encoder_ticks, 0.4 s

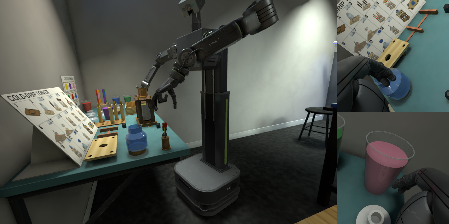R joints 77 98 -132 87 35 -48 160, 220 -712 795, 29 -18 -94, -50 -86 1, 81, tips 13 -10 103, 20 89 104, 5 90 105, -8 34 56, -18 33 50. L joints 100 71 -125 107 77 -28 13, 503 298 905, 0 0 -100, -87 50 0, 65, tips 13 0 105, 20 -78 105, 5 -78 105, -8 -34 55, -18 -33 50. Torso joints 744. Base. Camera 803 832 1032, -49 -84 -24, -85 52 -7
2927,3164,550,3041,2447,1498,3867,81,13,-10,103,20,89,104,5,90,105,-8,34,56,-18,33,50,3184,2850,628,3266,2925,1728,2193,65,13,0,105,20,-78,105,5,-78,105,-8,-34,55,-18,-33,50,744,0,0,2048

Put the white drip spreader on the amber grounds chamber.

2927,3164,551,3041,2447,1498,3867,49,12,13,104,20,71,105,5,70,105,-8,34,55,-18,33,50,3184,2850,628,3266,2925,1728,2193,65,13,0,105,20,-78,105,5,-78,105,-8,-34,56,-17,-33,49,744,0,0,2048
